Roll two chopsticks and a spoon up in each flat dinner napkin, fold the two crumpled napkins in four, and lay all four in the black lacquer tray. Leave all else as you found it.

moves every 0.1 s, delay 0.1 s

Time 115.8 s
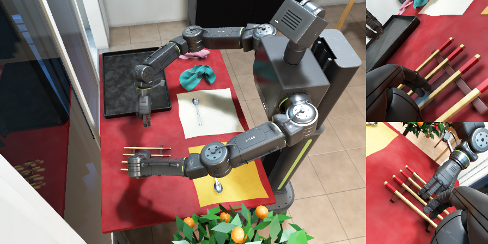C554 R457761449500600500498500400058t513505605i520575605m505575605r492534556l482533550e508713524 L457783402500600500498500400057t512496605i520426606m505427605r492466556l482467550e523715372

Lt500497500i500504500m500505500
Lt500497500i500504500m500505500
Lt500497500i500504500m500505500
Lt500497500i500504500m500505500
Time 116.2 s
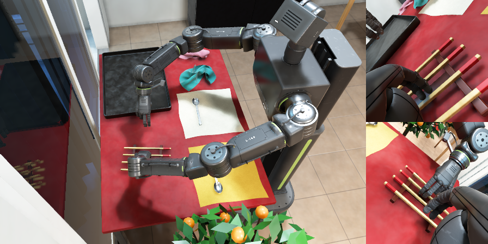C554 R457761449500600500498500400058t513505605i520575605m505575605r492534556l482533550e508713524 L457783402500600500498500400047t512492605i520431606m505433605r492466556l482467550e523715372

Lt500497500i500505500m500505500
Lt500496500i500505500m500505500
Lt500496500i500506500m500505500
Lt500496500i500506500m500505500
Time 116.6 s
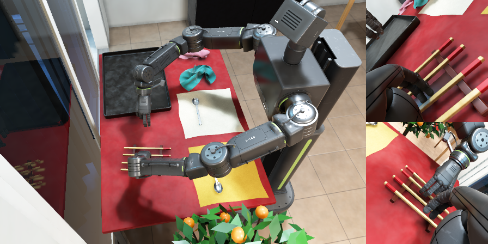C554 R457761449500600500498500400058t513505605i520575605m505575605r492534556l482533550e508713524 L457783402500600500498500400038t512488605i520437606m505439605r492466556l482467550e523715372

Lt500495500i500506500m500505500
Lt500495500i500506500m500505500
Lt500494500i500507500m500505500
Lt500494500i500507500m500505500
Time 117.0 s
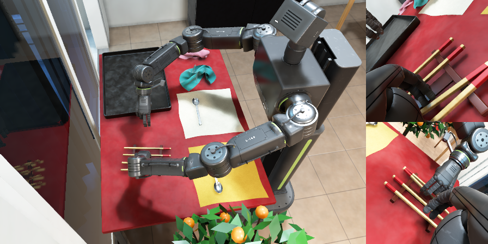C554 R457761449500600500498500400058t513505605i520575605m505575605r492534556l482533550e508713524 L457783402500600500498500400025t512483605i520444606m505445605r492466556l482467550e523715372

Lt500494500i500507500m500505500
Lt500494500i500507500m500505500
Lt500494500i500507500m500505500
Lt500498500m500505500
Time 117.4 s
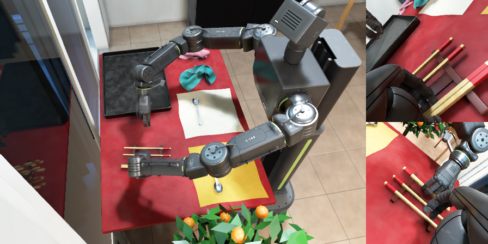C554 R457761449500600500498500400058t513505605i520575605m505575605r492534556l482533550e508713524 L457783402500600500498500400012t512476605i521452606m505451605r492466556l482467550e523715372

Lt500496499i499504498m500501499
Lt501490497i498506497m500502498r500500499l500500499
Lt502484495i498506497m500504497r500500497l500500498
Lt502483495i498508497m499506497l501500498
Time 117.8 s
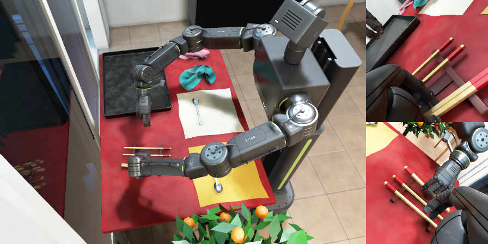C554 R457761449500600500498500400058t513505605i520575605m505575605r492534556l482533550e508713524 L457783402500600500498500400010t512476605i520454606m506452605r492466555l482467550e523715372

Lr500500497l501500498
Lr500500498l501500498
Lr499500498l500500498
Lt503485495r499500498l500500498
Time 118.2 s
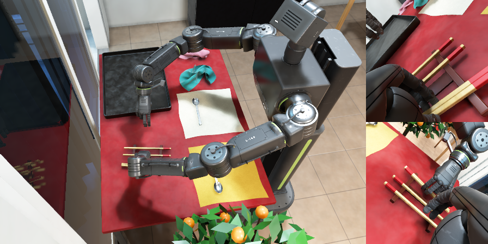C554 R457761449500600500498500400058t513505605i520575605m505575605r492534556l482533550e508713524 L457783402500600500498500400009t512475605i521454606m505452605r492466552l483467547e523715372

Lr500500498l500500498
Lr500500498
Lr500499498l500499498
Lr500499498
hold
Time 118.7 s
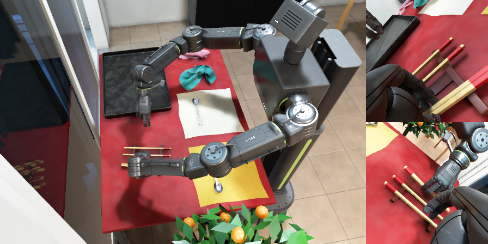C554 R457761449500600500498500400058t513505605i520575605m505575605r492534556l482533550e508713524 L457783402500600500498500400009t512475604i521454606m505452605r492466548l482466544e523715372

Lr500499499l500499499
hold
hold
Lr500499499l500499500
Li497509496m500507497
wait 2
Lm500506497
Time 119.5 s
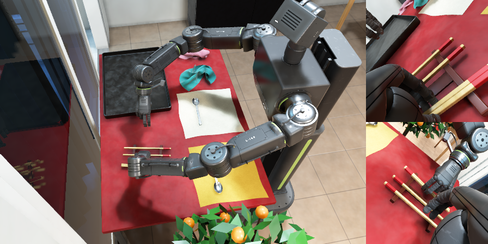C554 R457761449500600500498500400058t513505605i520575605m505575605r492534556l482533550e508713524 L457783402500600500498500400009t512475604i520454606m505453605r492464547l482465543e523715372

hold
hold
Li499509497
hold
R501500498 L502495500
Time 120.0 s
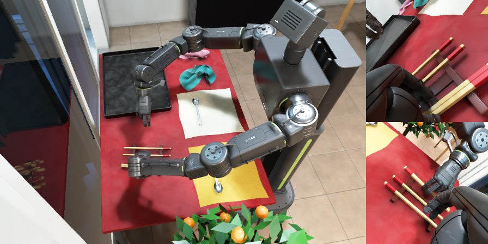C554 R457761449500600500498500400058t513505605i520575605m505575605r492534556l482533550e508713524 L457783402500600500498500400009t512475604i521454606m506453605r492464547l482465543e523715372

R501501495 L502490500t502485496
R500502491 L504483499501499500500
R500504487 L507479496501498500500
R499506483 L514480488500495500500e512483467
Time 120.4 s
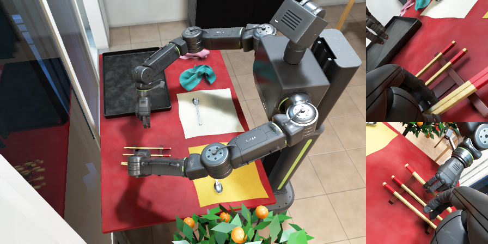C554 R456762446500600500498500400058t513505605i520575605m505575605r492534556l482533550e507713521 L457779402500600500499500400009t512475605i521454606m506453605r492464547l482465543e524713367

R500508479 L523485479500492500500e520482456
R499510476 L534491472500488500500t503484495
R500511473 L541494469501486500500
R501512471 L544495472500484500500
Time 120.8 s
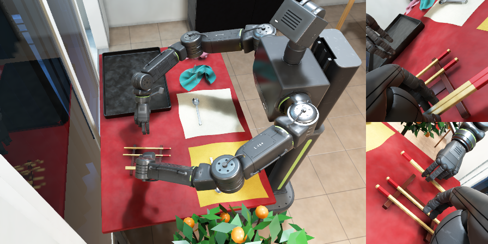C554 R455765438500600500498500400058t513505605i520575605m505575605r492534556l482533550e506715513 L466775393499600500511500401009t512475605i521454606m506453605r492464547l482465543e533706349

R502512471 L545497478500482499500
R502512472 L543498486500480499500
R500497507500500500500 L500500499500500500500
hold
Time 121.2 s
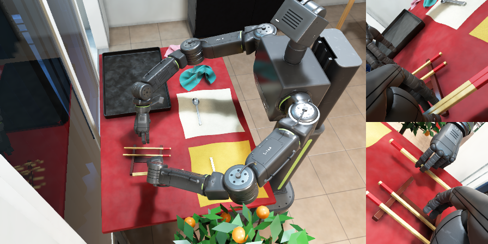C554 R456769430501600500498500400058t513505605i520575605m505575605r492534556l482533550e506717505 L471775390499600500516500401009t512475605i521454606m506453605r492464547l482465543e538705344

L503499500
hold
R501499499 L502499498
L502499499
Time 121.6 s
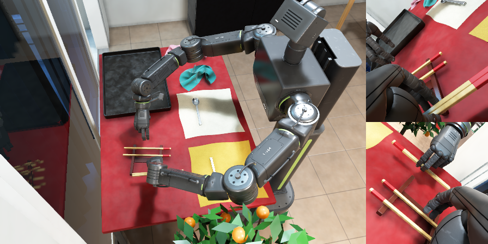C554 R456767435500600500498500400058t513505605i520575605m505575605r492534556l482533550e506716510 L471775391499600500516500401009t512475605i521454606m506453605r492464547l482465543e538705344

hold
Lt503484495
hold
R502499498
R502501494
R502502489
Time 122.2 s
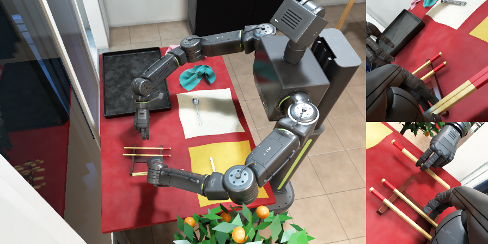C554 R455766435501600500498500400058t513505605i520575605m505575605r492534556l482533550e506716510 L471774391499600499516500401009t512475605i521454606m506453605r492464547l482465543e538705344

R502505481
R502508476 Lt503484495
R502512472
R502515471
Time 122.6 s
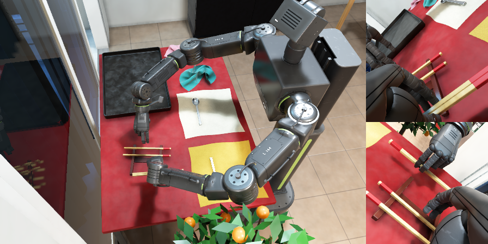C554 R455769429501600500498500400058t513505605i520575605m505575605r492534556l482533550e506717503 L471774391499600499516500401009t513475605i521454606m506453605r492464547l482465543e538705344

R502518473
R502519479501499501500
R502520486
R502520492
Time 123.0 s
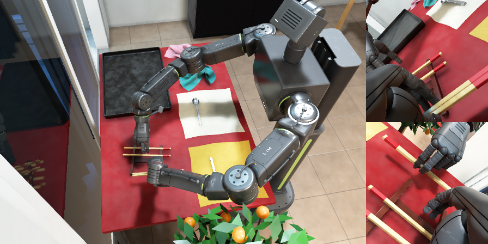C554 R456775421501600500498500400058t513505605i520575605m505575605r492534556l482533550e507720493 L471774391499600499516500401009t513475605i521454606m506453605r492464547l482465543e538705344

R502519496 Lt504484495
R502516498
R502512498
R501508499 Lt503484495i497509496
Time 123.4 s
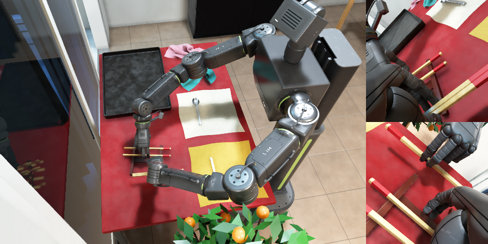C554 R456782420501600500499500400058t513505605i520575605m505575605r492534556l482533550e509723490 L471774391499600499516500401009t513475605i521454606m506453605r492464547l482465543e538705344

R501504499
Lt502484495
hold
hold
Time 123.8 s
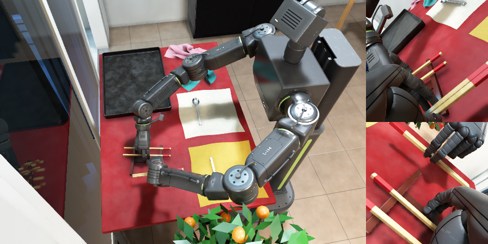C554 R456783420500600500499500400058t513505605i520575605m505575605r492534556l482533550e509723489 L471774391499600499516500401009t513475605i521454606m506453605r492464547l482465543e538705344

hold
hold
R502499498 Li498509497
hold
R502499497
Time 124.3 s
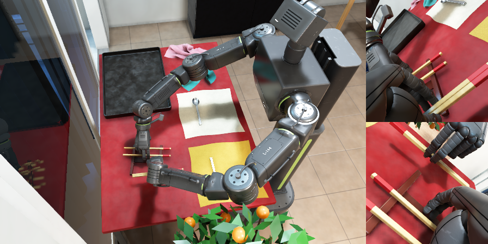C554 R456783420500600500499500400058t513505605i520575605m505575605r492534556l482533550e509723489 L471774391499600499516500401009t513475605i521454606m506453605r492464547l482465543e538705344

hold
hold
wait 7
Rt500502500i500497500m500497500
Rt500504500i500495500m500495500
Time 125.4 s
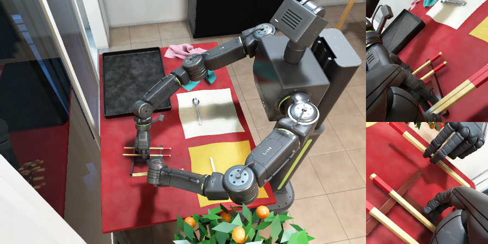C554 R456783419500600500499500400057t513505605i520574605m505574605r492534556l482533550e509723488 L471774391499600499516500401009t513475605i521454606m506453605r492464547l482465543e538705344

Rm500495500
Rt500504500i500495500m500495500
Rt500504500i500495500m500495500
Ri500495500m500495500
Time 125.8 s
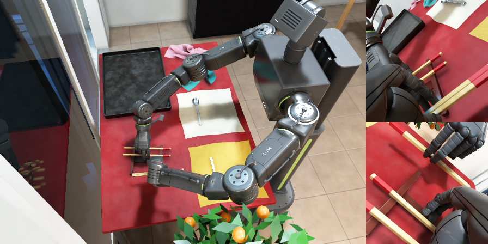C554 R456783419500600500499500400046t513510605i520568605m505567605r492534556l482533550e509723488 L471774391499600499516500401009t513475605i521454606m506453605r492464547l482465543e538705344

Rt500504500i500495500m500495500
Rt500504500i500495500m500495500 Lm499505498
Rt500504500i500495500m500495500
Rt500504500i500495500m500495500
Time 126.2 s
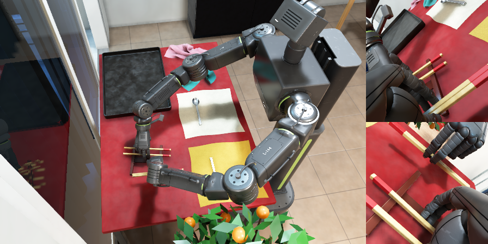C554 R456783419500600500499500400035t513514605i520562605m505561605r492534556l482533550e509723488 L471774391499600499516500401009t513475605i521454606m505452605r492464547l482465543e538705344

Rt500505500i500495500m500495500
Rt500505500i500495500m500495500 Lt502485495m500506497
Rt500505500i500495500m500495500
Rt500505500i500495500m500495500
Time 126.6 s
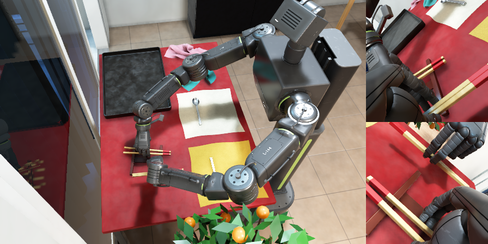C554 R456783419500600500499500400023t513519605i520555605m505555605r492534556l482533550e509723488 L471774391499600499516500401009t513475605i521454606m506452605r492464547l482465543e538705344

Rt500506500i500494500m500495500
Rt499506500i500494500m500495500
Rt499506500i500494500m500495500
Rt500506500i500494500m500495500
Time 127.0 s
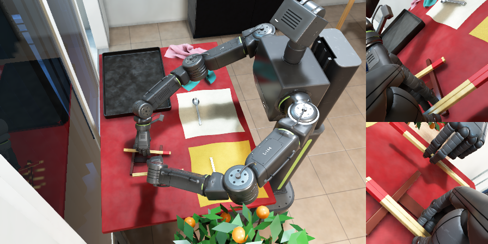C554 R456783419500600500499500400012t513525605i520550606m505549606r492534556l482533550e509723488 L471774391499600499516500401009t513475605i521454606m506452605r492464547l482465543e538705344

Rt500503499i500498499m500498499
Rt501508497i499496498m500498498r500500499l500500499
Rt501513496i499494498m500496498r500500498l500500498
Rt502516495i499492497m500494497r500500497
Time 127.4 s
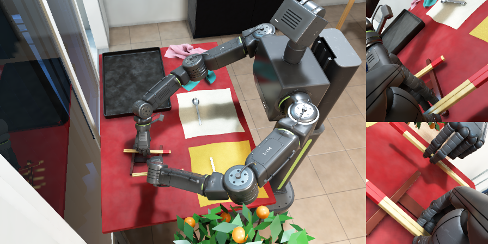C554 R456783419500600500499500400010t513526605i520549606m505549605r492534555l482533549e509723488 L471774391499600499516500401009t513475605i521454606m506452605r492464547l482465543e538705344

Rm499493497l501500498
Rr500500498l501501498
Ri498492497r500500498
Rt502515495m500493497r500500498l500500498
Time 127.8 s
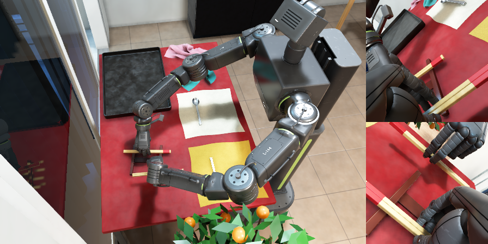C554 R456783419500600500499500400009t513526605i521548606m505548605r492534551l482534547e509723488 L471774391499600499516500401009t513475605i521454606m506452605r492464547l482465543e538705344

Rr500500498l500500498
Rr500500498 Li497510496
Rr500500498l500500498
Rr500501498l500501498
hold
Rr500501499
Rr500501499l500501499
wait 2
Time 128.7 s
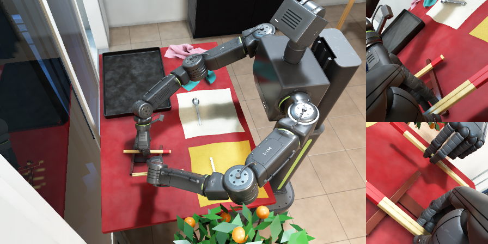C554 R456783419500600500499500400009t513526605i521548606m505548605r491536547l482535542e509723488 L471774391499600499516500401009t513475605i521454606m506453605r492464547l482465543e538705344

Rr499501499
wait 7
Li497509497
R502497499
R502491499e497494503
R502485501500501500500e495491510 Lt503485496i498510496
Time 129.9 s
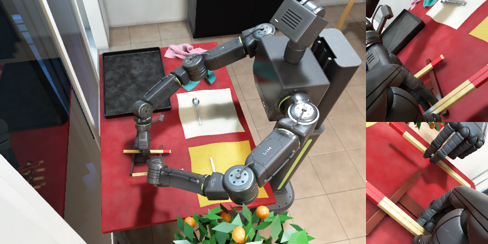C554 R456783419500600500499500400009t513526605i521548606m505548605r491536547l481535542e509723489 L471774391499600499516500401009t513475604i520454606m506453605r492464547l482465543e538705344

R502480507500503500500t503515495
R505480514500505500500
R507483522500507500500 Li498509496
R509489526500508500500
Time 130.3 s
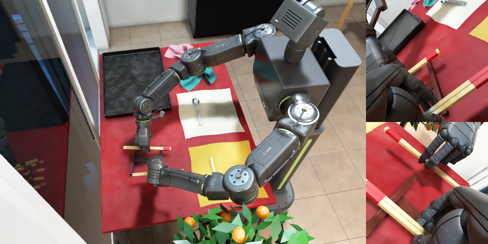C554 R456777423500600500495500400009t513526605i521548606m505548605r491536547l481535542e506720499 L471774391499600499516500401009t513475605i520454606m506453605r492464547l482465543e538705344

R509494527500508500500t502515495
R508497525500507500500
R507498521500506499500
R506499517500505499500
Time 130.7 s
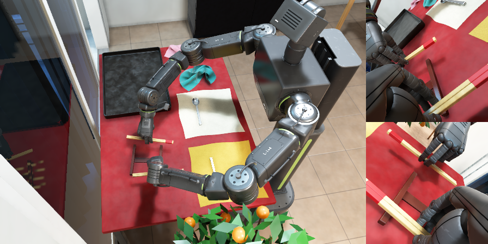C554 R459775432499600500486500401009t513526605i521548606m505548605r491536547l481535542e507719513 L471774391499600499516500401009t513475605i521454606m506453605r492464547l482465543e538705344

R505499512
R504499508501502500500
hold
R501500500500501500500 Lt502484495
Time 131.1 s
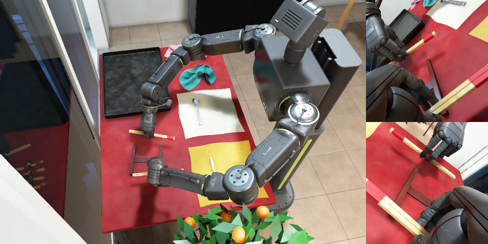C554 R461774436500600500482500402009t513526605i521548606m505548605r491536547l481535542e508719517 L471774391499600499516500401009t513475605i521454606m506453605r492464547l482465543e538705344

hold
R501500499
hold
Li498508497
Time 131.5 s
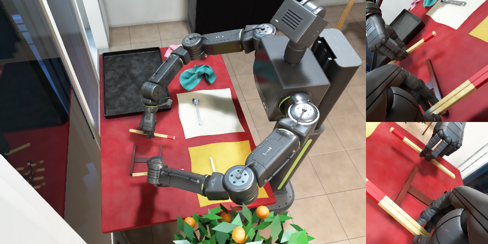C554 R461774437500600500481500402009t513526605i521548606m505548605r491536547l481535542e508719517 L471774391499600499516500401009t512475605i521454606m506453605r492464547l482465543e538705344

hold
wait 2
Lt503484495 B494499501
Ri498491497 B482496502
B466492505
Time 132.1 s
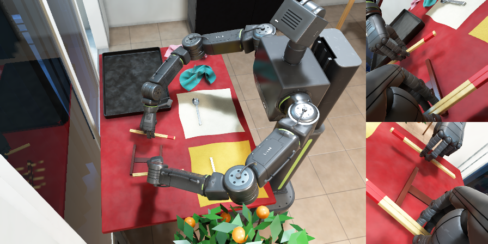C554 R462775437501600500481500402009t513526605i521548606m505548605r491536547l481535542e510719518 L473775391500600500517500401009t513475605i521454606m506453605r492464547l482465543e541705345

B453489507
Li497509497 B445488508
B444488507
B450489507
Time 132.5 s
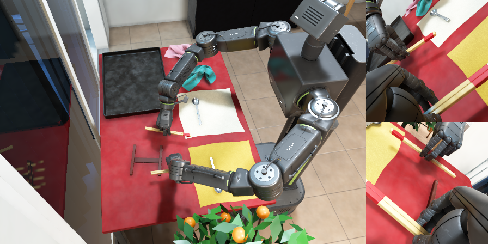C554 R484774441500600500483500401009t513526605i521548606m505548605r491536547l481535542e529719524 L496774395499600500519500402009t513475605i520454606m506453605r492464547l482465543e564705350

B461491505
Rt501515496 B477495503
hold
R498501499
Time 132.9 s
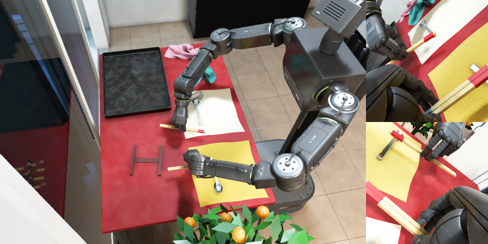C554 R495774444500600500484500401009t513526605i521548606m505548605r491536547l481535542e539719526 L507774398499600499520500402009t513475605i520454606m506453605r492464547l482465543e575705354

hold
Rt502516495
Rt503516495 Lt502485495
hold
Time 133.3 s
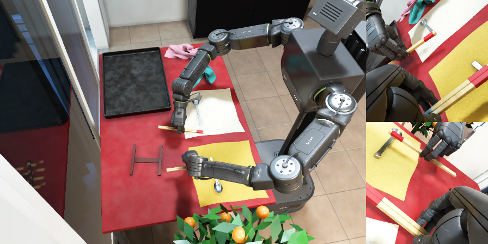C554 R494774443500600500484500401009t512526605i521547606m505548605r491536547l481535542e539719526 L506774398499600500520500402009t513475605i520453606m506453605r492464547l482465543e575705354

hold
hold
hold
hold
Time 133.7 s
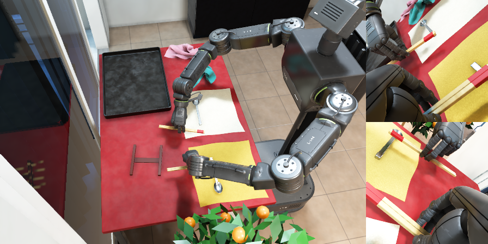C554 R494775444500600500484500401009t513526605i521548606m505548605r491536547l481535542e539719526 L506775398499600500520500402009t513475605i520453606m506453605r492464547l482465543e575705354

hold
hold
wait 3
R501496501 L501496501
R501490501e500492498 L501490501e498492502
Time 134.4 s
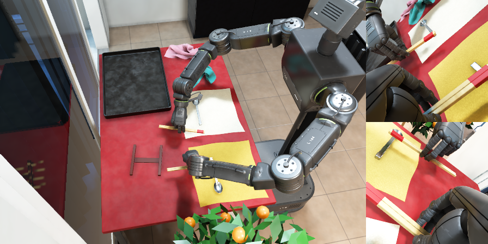C554 R494775444500600500484500401009t513526605i521548606m505548605r491536547l481535542e539719526 L506774398499600500520500402009t513475605i520453606m506453605r492464547l482465543e575705354

R501480501e500482498 L501480501e498483502
R501471500e500474498 L501472501e499474502
R502466500e499470499 L502466501t501485496e499471501
R502469500e499472499 L501468501e499473501
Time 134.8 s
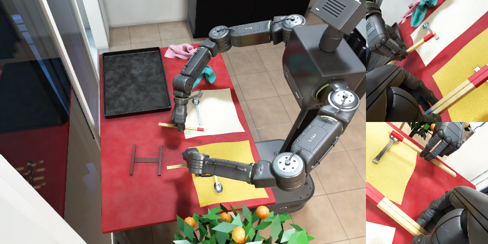C554 R494768444500600500484500401009t513526605i521548606m505548605r491536547l481535542e539711526 L506768398499600500520500402009t513475605i520453606m506453605r492464547l482465543e575697354

R501473501e500475498 L501473500e499476501
R501475501e500476498 L501475500e498476502
R501474501e500476498 L501475501t503485495e498476502
R501477501e500477498 L501477501i499508497e498477502
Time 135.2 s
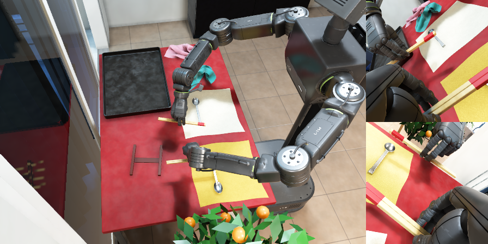C554 R494758443500600500484500401009t513526605i521548606m505548605r491536547l481535542e538702527 L506758398499600500520500402009t512475605i520454606m506453605r492464547l482465543e575688353

R501485501e501483497 L502485501e497484503
R501493501
L501498501
Lm499506498
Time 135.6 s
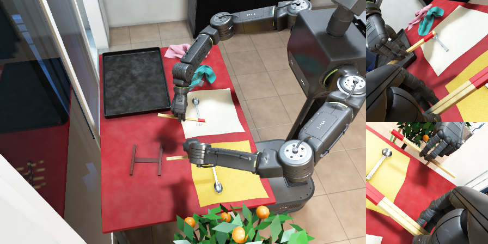C554 R494753444500600500484500401009t513526605i521548606m505548605r491536547l481535542e539698526 L506753398499600500520500402009t513475605i521454606m506453605r492464547l482465543e575684354

Li497508497
hold
hold
hold
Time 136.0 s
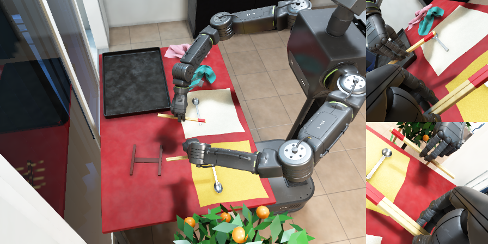C554 R494753444500600500484500401009t513526605i521548606m505548605r491536547l481535542e539698526 L506753398499600500520500402009t513475605i521454606m505452606r492464547l482465543e575684354

R502500503500502500500 L502500501500498500500
R503501505500504500500 L503501501500495500500
R504503508500506500500 L505502501500492500500
R506504511500509500500t503516495 L507503501500489500500
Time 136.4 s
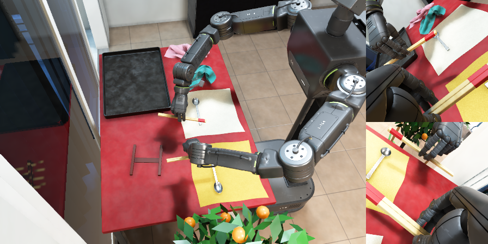C554 R494754445500600500481500402009t513526605i521548606m505548605r491536547l481535542e539698528 L506754398499600500524500403009t513475605i520454606m505453606r492464547l482465543e576684353

R508505514500511500500i497491496 L508505502500486500500
R508506516500514500500 L509506501500483500500
R509508518500516500500 L510508501500481500500
R510510519500517500500i499492497m500494497 L511509501500480500500
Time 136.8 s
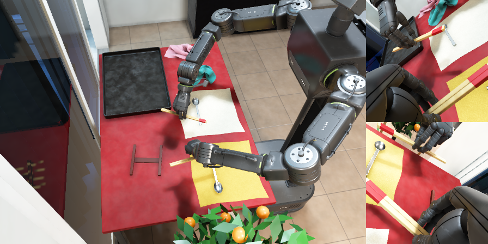C554 R497756450500600500466500406009t513526605i519548605m505547605r491536547l481535542e541698535 L509756398499600499542500409009t513475605i520454606m505453606r492464547l482465543e579683349

R511511521500518500500 L512509502500479500500e506488494
R511511521500518500500t502516495 L511509501500478500500t502485496
R511511520500519500500m499495498 L512510501500478500500m499506497
R511511519500519500500 L512510501500479500500e502489498
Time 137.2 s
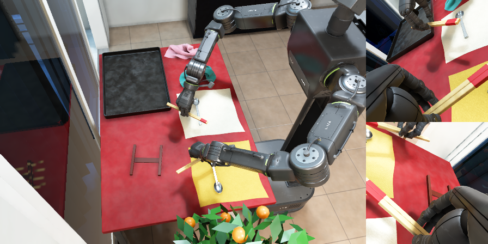C554 R500760457500600500446500416009t514526605i520548605m506548605r491536547l481535542e544700542 L512760398500600499564499423009t512475605i520454606m505453605r492464547l482465543e581678347

R511511519500519500500 L512510502501479500500e501495499
R511512519500519500500m500494497 L512510502501479500500e505506497
R511512518500519500500 L512511502501479500500
R510512517500519500500 L512512501500478500500
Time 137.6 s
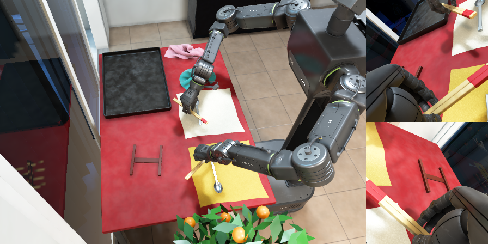C554 R504764463500600500429500430009t513526605i520548605m506548605r491536547l481535542e549704547 L516764399500600500580500441009t512475605i520454606m504453605r492464547l482465543e583678346

R511513516500519501500 L511512500500478500500
R511513516500519501500 L510512499500478500500
R511513515500518500500 L510512500500478501500
R510513514500518500500 L511512500500478501500
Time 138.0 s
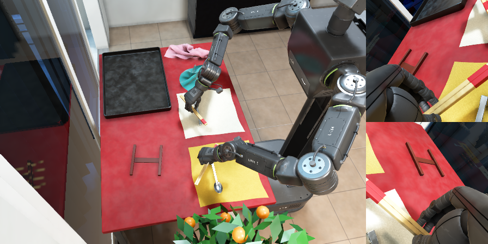C554 R507769468500600500415500448009t513526605i520548605m506548605r491536547l481535542e553709550 L520768398501600500593499463009t512475605i520454606m504453605r492464547l482465543e589688344

R509512513500516500500e507510502 L510512500500479501500
R509512512500516500500e506509502 L510512500500480501500
R509512511500514500500 L509512499500482500500t502485495
R508511510500513500500 L509512500500483500500
